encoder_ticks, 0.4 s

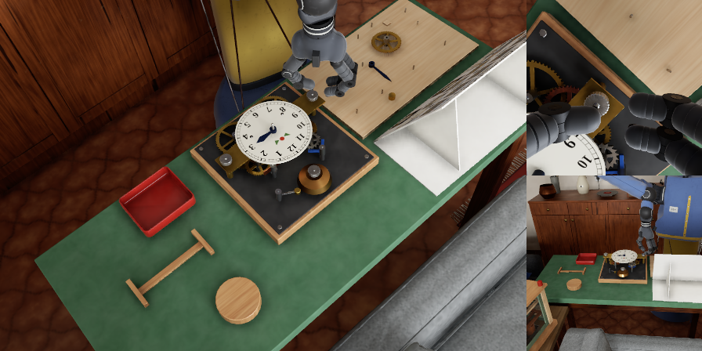R joints 126 33 -118 123 -68 21 120, 631 -128 942, 0 1 -100, 56 83 1, 22, tips 0 -23 158, 15 21 160, -15 21 159. Torso joints 552. Camera 1396 -490 1929, -52 13 -84, 39 91 -10
3481,2425,709,3445,1274,2288,3417,22,0,-23,158,15,21,160,-15,21,159,552

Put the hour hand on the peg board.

3503,2510,675,3414,1224,2294,3568,22,0,-23,158,15,21,160,-15,20,159,551
